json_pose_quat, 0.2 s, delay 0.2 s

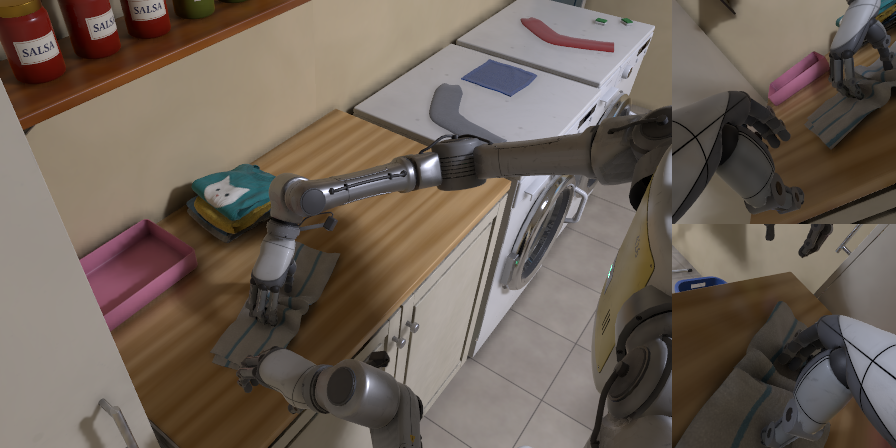R 685 18 16, 0 3 -100, -2 100 3, 75, tips 10 0 133, 25 91 135, 6 91 135, -11 91 131. L 568 231 90, 30 -5 -95, -94 16 -31, 59, tips 13 -13 134, 25 -89 135, 7 -89 135, -12 -89 131. Base. Camera 265 660 915, 31 -68 -67, -91 -41 0
{"right": {"position": [0.685, 0.018, 0.016], "rotation": [0.002, -0.012, 1.000, 0.017], "gripper": 0.075, "thumb": [0.010, 0.000, 0.133], "index": [0.025, 0.091, 0.135], "middle": [0.006, 0.091, 0.135], "ring": [-0.011, 0.091, 0.131]}, "left": {"position": [0.568, 0.231, 0.090], "rotation": [0.101, -0.637, 0.755, -0.118], "gripper": 0.059, "thumb": [0.013, -0.013, 0.134], "index": [0.025, -0.089, 0.135], "middle": [0.007, -0.089, 0.135], "ring": [-0.012, -0.089, 0.131]}, "base": [0.000, 0.000, 0.000]}

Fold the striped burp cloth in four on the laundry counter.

{"right": {"position": [0.685, 0.017, 0.014], "rotation": [0.000, -0.011, 1.000, 0.009], "gripper": 0.051, "thumb": [0.011, 0.016, 0.134], "index": [0.024, 0.086, 0.135], "middle": [0.006, 0.090, 0.135], "ring": [-0.011, 0.090, 0.131]}, "left": {"position": [0.568, 0.230, 0.090], "middle": [0.007, -0.088, 0.135], "ring": [-0.011, -0.089, 0.131]}}
